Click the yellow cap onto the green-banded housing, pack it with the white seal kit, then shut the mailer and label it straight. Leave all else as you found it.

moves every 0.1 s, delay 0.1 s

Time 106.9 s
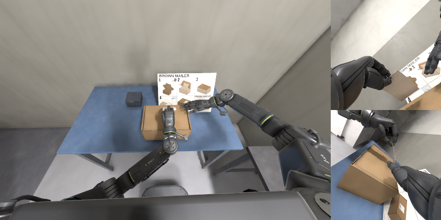C551 R547640354479598504404479518023t546587562i522618585m503629586r485622582l467602574e603586283 L506621345496544590504590456000t513465604i519456605m505456604r492465547l482465543e446627251 E498551

R489499503 L497518498497502501500
R490499503 L498516496496501500500
R490499503 L499515493496501500500
R490499503 L499515492496500500500
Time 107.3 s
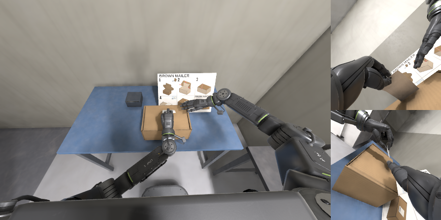C551 R544640355479598504404479518023t546587562i522618585m503629586r485622582l467602574e601586285 L505627345498548588501588452000t513465604i519456605m505456604r492465547l482465543e445628250 E498551

R490499503 L499514492496500500500
L499514492495500500500
R494499500 L499513492
R487501500 L499509494497500500500
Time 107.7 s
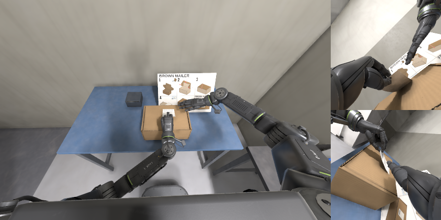C551 R541640357479598504404479518023t546587562i522618585m503629586r485622582l467602574e599587287 L505633342498552585501585448000t513465604i519456605m505456604r492465547l482465543e445628248 E498551

R478504500
R473507501
R474509501
R480512500
